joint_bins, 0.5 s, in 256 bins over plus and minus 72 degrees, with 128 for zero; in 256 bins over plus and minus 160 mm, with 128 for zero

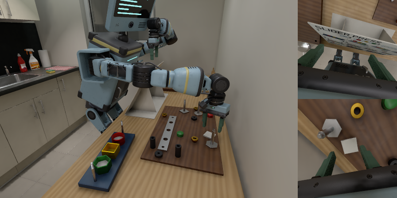R joints 113 28 -97 42 -86 84 -50, 669 -341 65, 1 -2 -100, -90 43 -1, 60. L joints 133 24 -67 123 123 -105 106, 289 76 312, 0 0 -100, 0 -100 0, 110. Torso joints 434. Base. Camera 583 -1018 478, -28 88 -39, 96 29 -3

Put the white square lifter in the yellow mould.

127 129 129 132 129 127 130 139 128 128 128 128 128 128 128 255 128 128 128 128
